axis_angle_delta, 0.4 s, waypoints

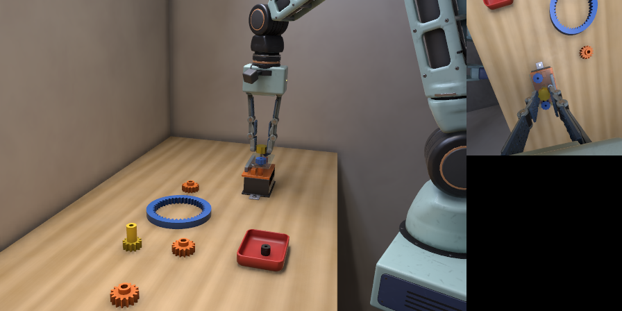R 457 -72 117, 0 0 -100, 93 38 0, 27. Base. Camera -37 765 397, 54 -78 -31, -82 -58 3

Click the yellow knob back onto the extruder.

position: 0.0 0.0 -1.1; rotation: -0.31 -0.91 -0.29 0.1; gripper: 0.1
